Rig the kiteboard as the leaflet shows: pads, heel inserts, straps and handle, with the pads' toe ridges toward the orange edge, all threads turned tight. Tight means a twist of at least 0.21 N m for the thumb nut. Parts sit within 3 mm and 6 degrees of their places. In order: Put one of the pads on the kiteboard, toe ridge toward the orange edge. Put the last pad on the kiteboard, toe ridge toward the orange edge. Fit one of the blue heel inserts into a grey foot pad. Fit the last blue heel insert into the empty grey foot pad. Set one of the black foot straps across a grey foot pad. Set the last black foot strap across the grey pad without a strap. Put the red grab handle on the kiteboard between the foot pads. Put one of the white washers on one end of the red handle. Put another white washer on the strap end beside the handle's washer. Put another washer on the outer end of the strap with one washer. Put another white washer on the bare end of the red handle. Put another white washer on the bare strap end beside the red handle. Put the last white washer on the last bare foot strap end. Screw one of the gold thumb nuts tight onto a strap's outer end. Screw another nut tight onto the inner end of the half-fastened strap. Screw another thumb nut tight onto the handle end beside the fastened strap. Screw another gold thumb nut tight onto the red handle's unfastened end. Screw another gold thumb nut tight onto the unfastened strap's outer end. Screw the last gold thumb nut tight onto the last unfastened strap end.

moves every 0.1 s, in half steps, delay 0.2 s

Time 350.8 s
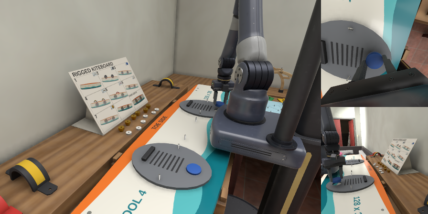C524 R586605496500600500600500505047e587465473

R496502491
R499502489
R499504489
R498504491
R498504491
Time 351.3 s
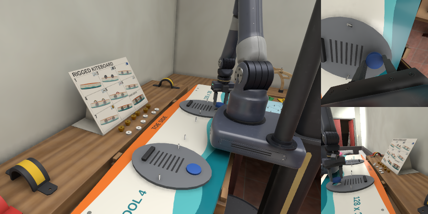C524 R586605494500600500600500505047e587465472

R498506491
R498508491
R498508493
R499508496
R499510498
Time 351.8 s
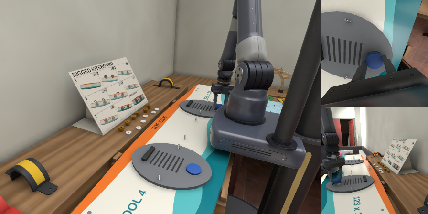C524 R585607492500600500600500505047e586466474

R501510498
R500508500
R500510500
R500510500
R500510500
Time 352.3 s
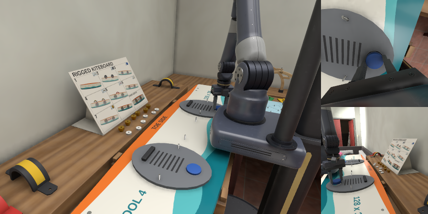C524 R585610491500600499600500505047e586468478

R500510500
hold
R500502500
hold
hold
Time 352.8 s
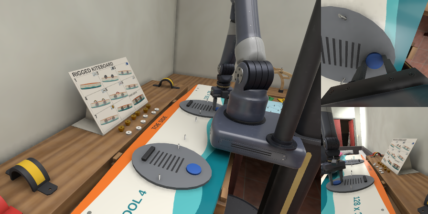C524 R585612491500600500600500505047e586470480

hold
R500500500500500500511
hold
hold
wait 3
R496480507500498500500
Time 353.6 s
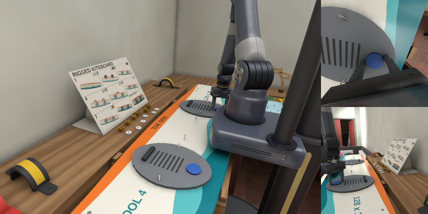C524 R585612492500600499600500505058e586470480

R489462518502494501500
R476458545506486500500
R463462573510480501508
R452470591512474503500
R447478600514470504500
